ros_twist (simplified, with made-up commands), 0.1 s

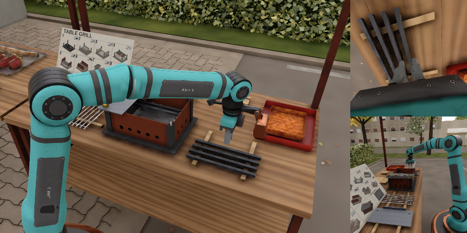R 681 -316 72, 0 0 -100, 96 26 0, 20. Base. Camera -106 -711 796, 62 52 -59, 64 -77 0

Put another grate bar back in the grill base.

twist: {linear: {x: -0.003, y: -0.001, z: -0.051}, angular: {x: 0.00, y: 0.00, z: 0.00}}
gripper: {position: 0.020}
cmd_vel: {linear: {x: 0.000, y: 0.000}, angular: {z: 0.00}}
